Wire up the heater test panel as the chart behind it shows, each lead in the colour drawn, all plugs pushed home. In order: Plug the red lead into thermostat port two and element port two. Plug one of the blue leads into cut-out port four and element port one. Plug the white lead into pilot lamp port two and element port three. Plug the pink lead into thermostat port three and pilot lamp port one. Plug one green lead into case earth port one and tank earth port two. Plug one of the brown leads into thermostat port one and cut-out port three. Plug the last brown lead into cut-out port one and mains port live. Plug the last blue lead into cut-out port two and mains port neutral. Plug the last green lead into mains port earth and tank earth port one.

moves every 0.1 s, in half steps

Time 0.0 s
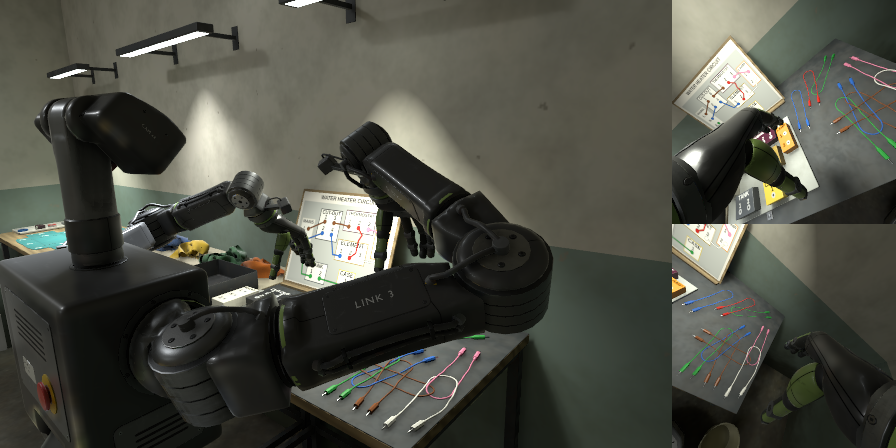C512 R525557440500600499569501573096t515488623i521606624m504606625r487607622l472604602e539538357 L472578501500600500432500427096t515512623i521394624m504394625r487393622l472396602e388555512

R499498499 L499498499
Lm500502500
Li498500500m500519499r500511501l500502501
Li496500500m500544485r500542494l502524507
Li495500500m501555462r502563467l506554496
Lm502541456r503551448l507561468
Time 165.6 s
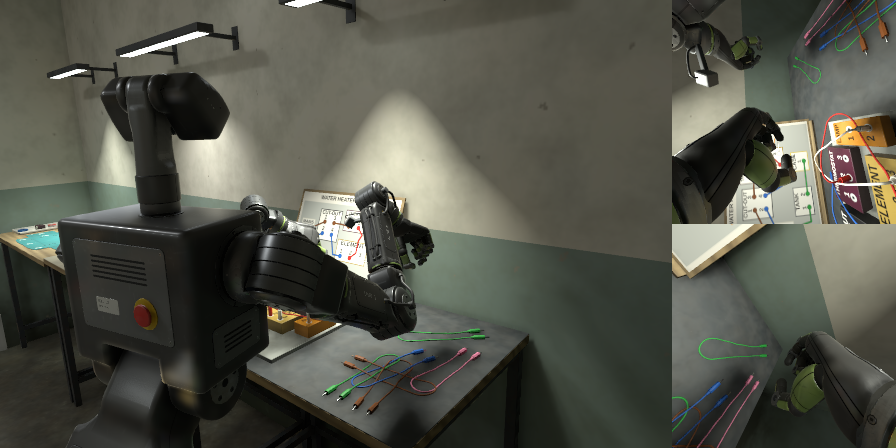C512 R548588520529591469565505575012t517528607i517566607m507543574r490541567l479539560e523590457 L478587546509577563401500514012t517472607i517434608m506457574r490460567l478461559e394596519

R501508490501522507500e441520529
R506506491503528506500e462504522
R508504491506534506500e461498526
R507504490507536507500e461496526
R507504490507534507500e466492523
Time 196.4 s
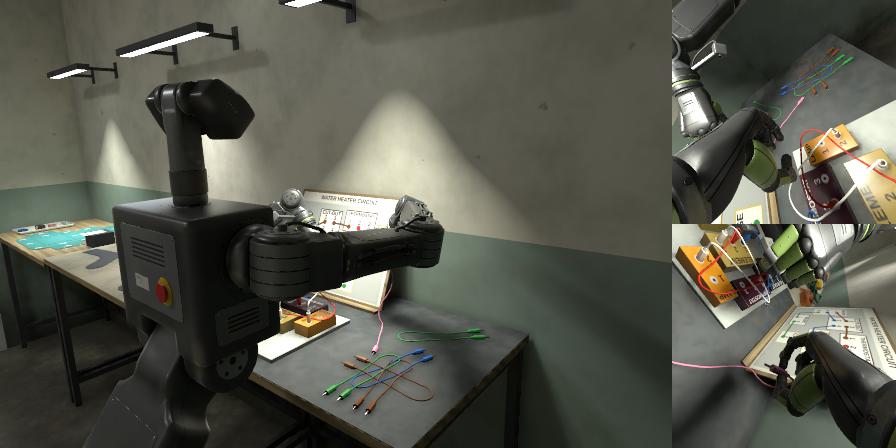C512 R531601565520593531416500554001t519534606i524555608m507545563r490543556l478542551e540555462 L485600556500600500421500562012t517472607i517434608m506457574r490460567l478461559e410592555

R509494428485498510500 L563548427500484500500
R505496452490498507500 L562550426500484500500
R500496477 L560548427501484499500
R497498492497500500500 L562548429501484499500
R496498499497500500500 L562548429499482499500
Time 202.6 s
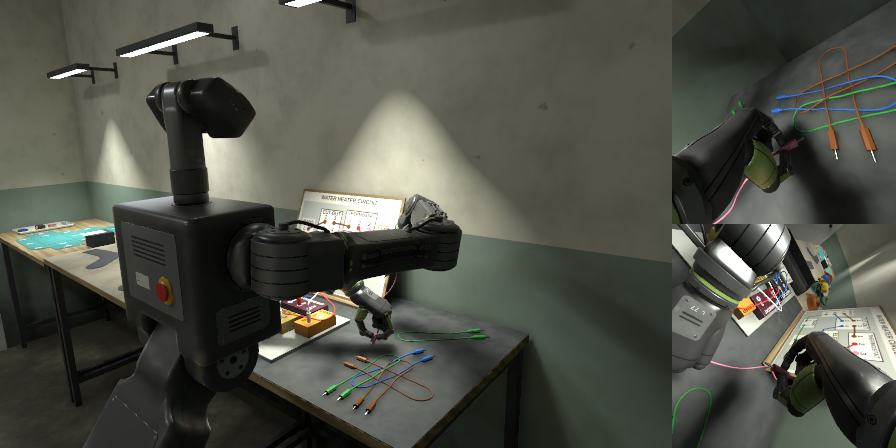C512 R533600552514597521416500554001t519535606i520555608m507545563r490543556l478542551e545555456 L521632518502600504405501532000t517465606i519444608m506456563r490459557l478459552e427607534

R496486501506498497500 L485406519515492493500
R494474506510494496500 L483404523518490493500i501510495r499499499
R492462509515492493500 L483406526520488491500
R490456510518492493500 L482414524518488493500e509460534
R492460509515492493500 L486436517514492494500e506456537
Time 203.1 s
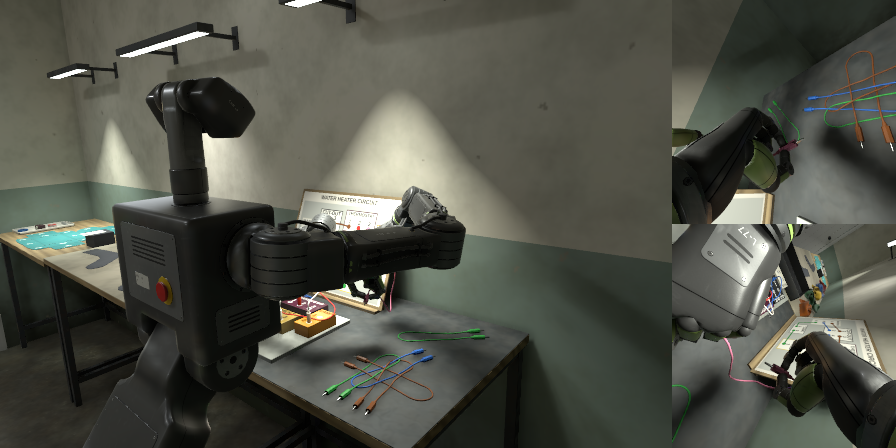C512 R532592555517592534413498549001t519535606i520555608m507545563r490543556l478542551e546553454 L517607525508597521403503523000t517465606i518445609m506455563r490458556l478458551e429599542

R494472506510494496500 L492460511508496497500e504466527
R497486503504496499500 L494480506506498500500
L497492500
L499498499500500500500
L499498499
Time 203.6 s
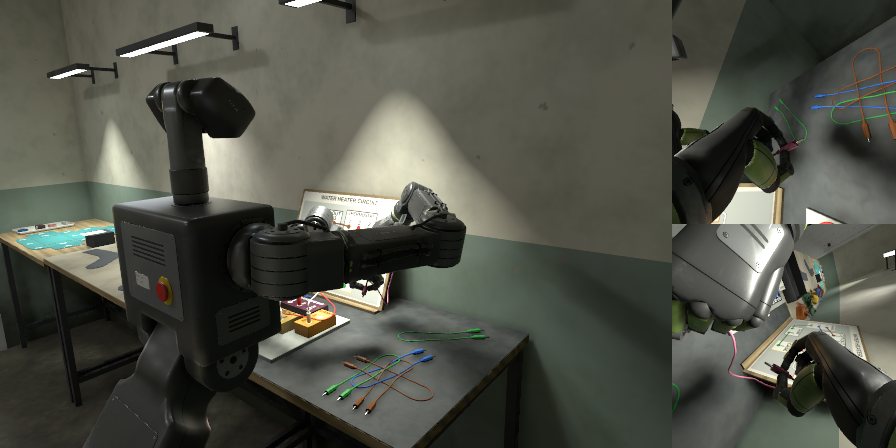C512 R532589556517591537411498546001t519535606i520555608m507545563r490543556l478542551e546552454 L516603526508597524402503522000t517465606i518445609m506455563r490458556l478458551e429594546

hold
hold
hold
R494484503507498499500 L496478504504498499500
R493468507514494494500t500508496i501491494 L490456510510494496500
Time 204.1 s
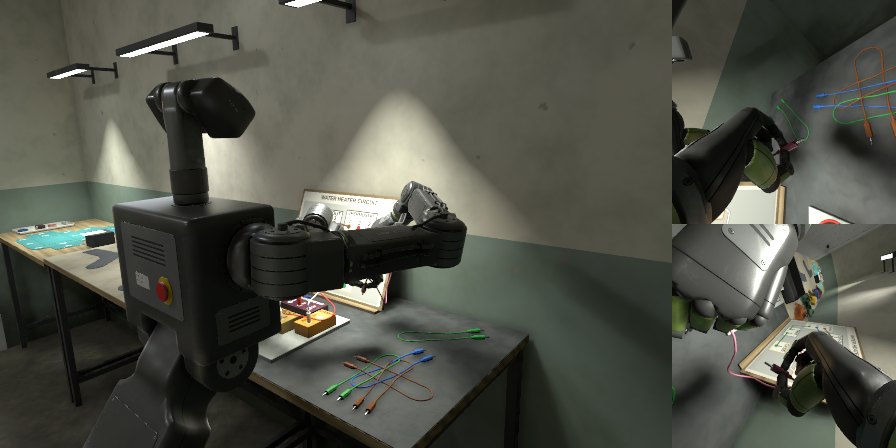C512 R531587556517590541411497545001t519535606i520555608m507545563r490543556l478542551e546552454 L516600527509596526402503521000t517465606i519445609m506455563r490458556l478458551e430593546

R490450513523490491500 L485430519516490496500
R487436516528486491500e504486496 L480412526520488494500
R494428511531486491500 L478406534524486493500
R506428506531486491500 L472412546527484493500
R527430493532486493500 L464426560527484493500
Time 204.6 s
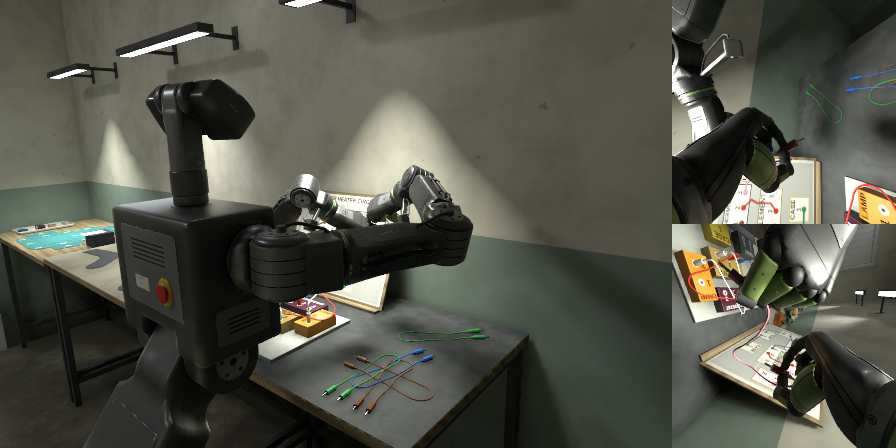C512 R531569560517574565405493532001t518535606i520555608m507545563r490543556l478542551e548550451 L510577538510588547401506509000t517465606i519445609m506455563r490458556l478458551e433582552

R539436485532486493500 L454444573527484496500
R525452503531486494500 L450468582527484496500
R495468531528486497500 L448486587525484497500
R461490560524490498500 L444496588524486498500
R437504576518492498500e467514557 L443502590523486497500
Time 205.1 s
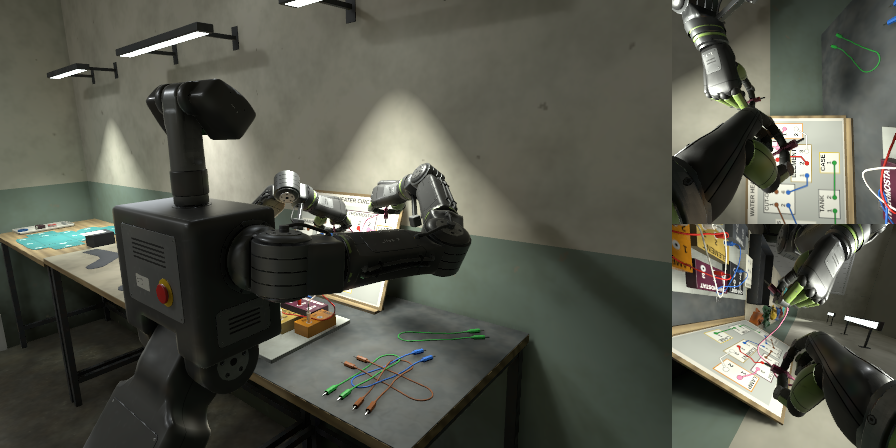C512 R531560569510554584402489519001t518535606i520555608m507545563r490543556l478542551e547555452 L495571562504573568400509496000t517465606i519445609m506455563r490458556l478458551e418577561

R429522573516494498500 L443514584523486497500
R430534563516496498500 L443530573523486497500
R440560542513496498500 L450560546517490500500
R449578517510496498500 L459582519511494500500
R463592495e490562490 L470592496506496500500
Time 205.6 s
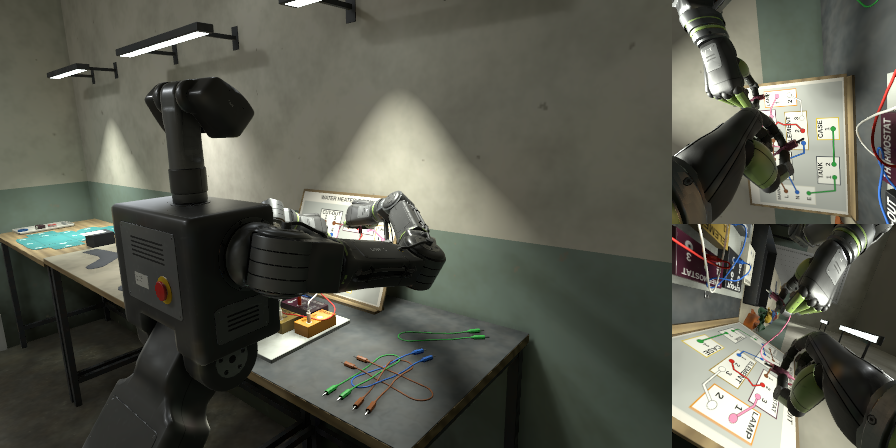C512 R514575581507544590402489513001t518535606i520555608m507545563r490543556l478542551e538566462 L481586576497562578401511488000t517465606i519445609m506455563r490458556l478458551e395583561

R472596480e497558477 L477596480
R479594473e497558475 L480596475
R480588475e493554476 L480598475
R484564482 L483590480
R489542486 L487580485
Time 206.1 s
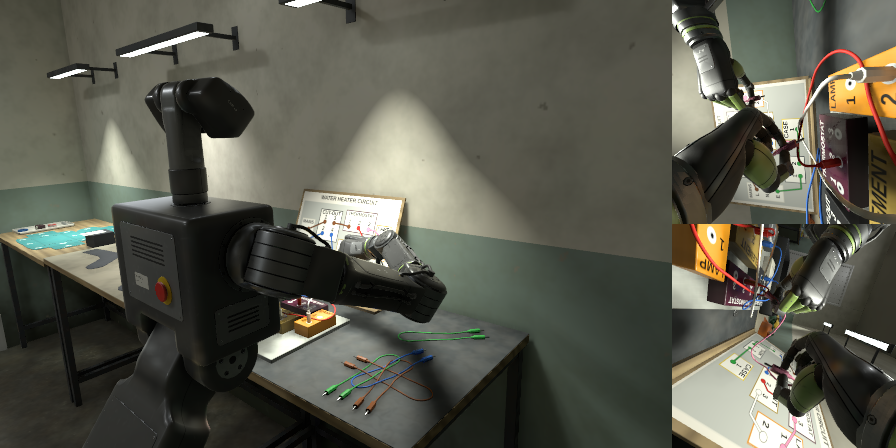C512 R508598576507544590402489513001t518535606i520555608m507545563r490543556l478542551e537580456 L476612571497561579401511488000t517465606i519445609m506455563r490458556l478458551e383593554

R494520492 L493562490t502491496i502510493r500499499
L499542496
L500520497e497500500
hold
Rt501508497
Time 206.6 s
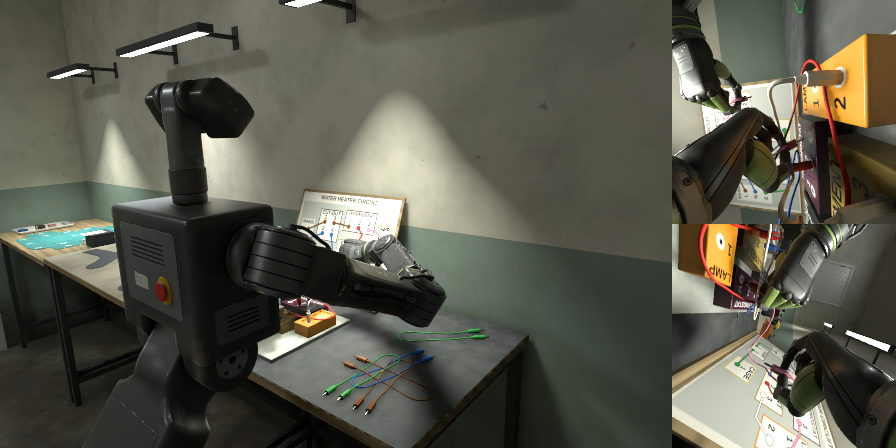C512 R508600576507544590402489513001t518535606i520555608m507545563r490543556l478542551e537582456 L475620570497561579401511488000t518465606i519445608m506455563r490457556l478458551e381596551

hold
hold
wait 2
R501496496 L503498497
hold
hold
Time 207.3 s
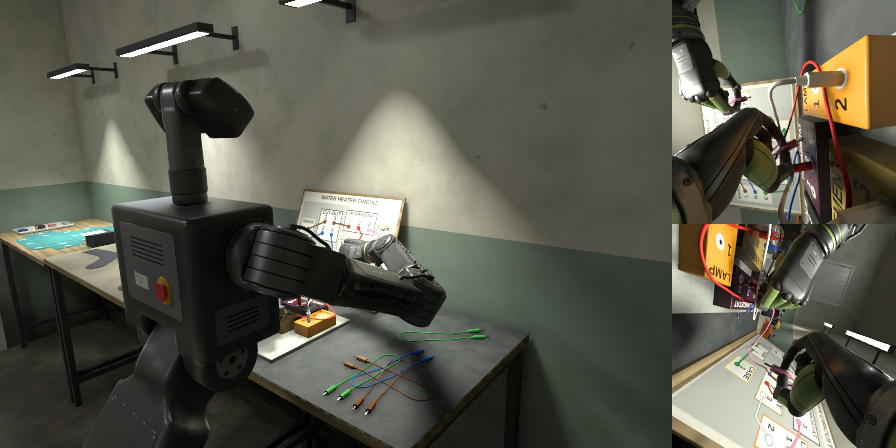C512 R508600576507544590402489513001t518534606i520555608m507545563r490543556l478542551e537582455 L476620570497562579401511488000t518465606i519445608m506455563r490457556l478458551e381596551

R501498496 L500496497
hold
R500498497
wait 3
Rt502508496 L497500492
L494502489
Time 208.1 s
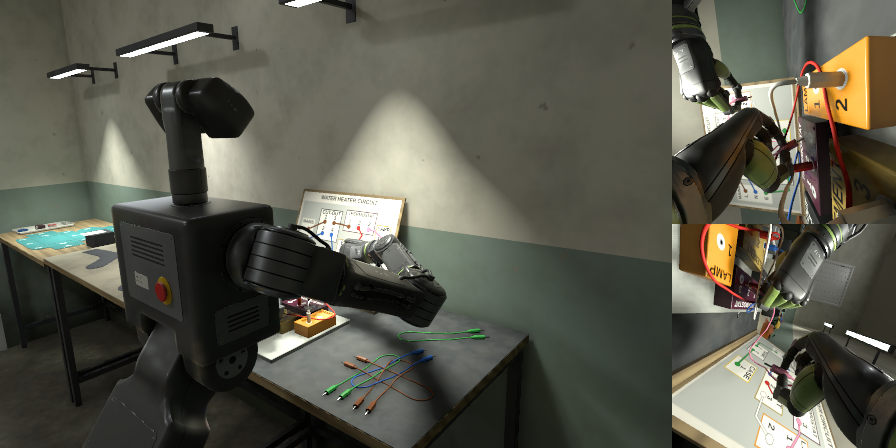C512 R508600576507544590402489513001t519534606i520555608m507545563r490543556l478542551e537582455 L476620570497561579401511488000t518465606i519445608m506455563r490457556l478458551e381596551

L496502490
L499502496
L500504497
L500504497
L500504497
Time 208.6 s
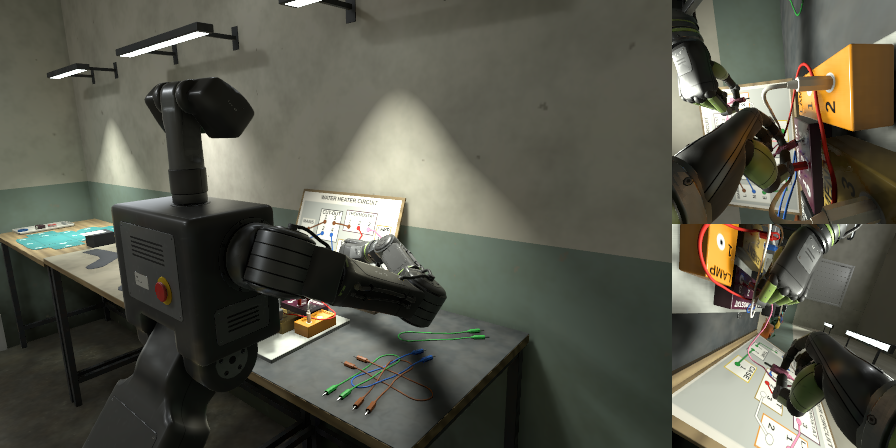C512 R508600575507544590402489513001t519534606i520555608m507545563r490543556l478542551e537582455 L475622569497561579401511488000t518465606i519445608m506455563r490457556l478458551e381597551

L500506497
L500504497
L500502497
L500500494
L501498490
